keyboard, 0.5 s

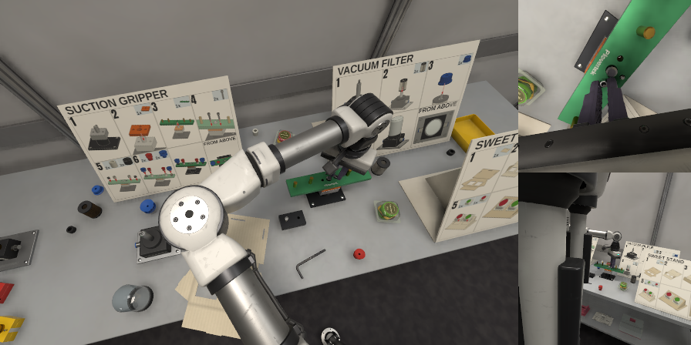R 193 559 308, 0 100 0, -86 0 51, 9. Base. Camera 655, -3 87 49, 100 4 0

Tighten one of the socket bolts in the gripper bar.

> d2 s5 e61 x9
